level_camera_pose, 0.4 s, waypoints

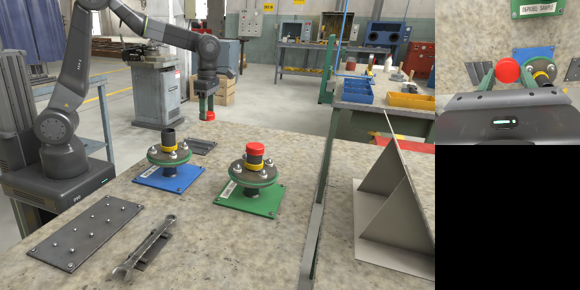R -29 310 985, 0 100 0, -37 0 -93, 55. Base. Camera 523, 1 40 92, 100 -3 0
R493578496500600500463500407055 B500500500

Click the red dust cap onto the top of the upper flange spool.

R472570484500600500463500407045
